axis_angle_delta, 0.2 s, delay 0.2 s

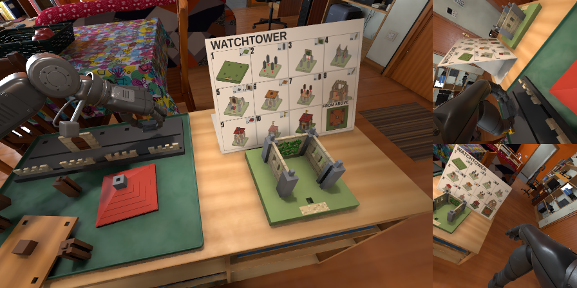R 429 -431 307, 0 0 -100, 98 22 0, 96, tips 15 -12 123, 21 106 124, 4 106 125, -13 107 122, -28 104 102. L 593 287 89, 34 12 -93, -33 94 1, 35, tips 15 -22 124, 24 -71 125, 7 -72 125, -10 -42 56, -22 -42 51. Base. Camera 250 16 420, 65 16 -74, 17 -98 -6

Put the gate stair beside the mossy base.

right position: 0.0 0.0 0.0; thumb: 0.0 0.0 0.0
left position: -3.3 -10.1 2.4; rotation: -0.86 0.50 0.08 0.8; gripper: 2.0; thumb: 0.1 -1.6 -0.3; index: -0.2 0.7 -0.1; middle: 0.0 0.7 -0.2; ring: 0.0 0.0 0.0; little: 0.0 0.0 0.0
base: 0.0 0.0 0.0
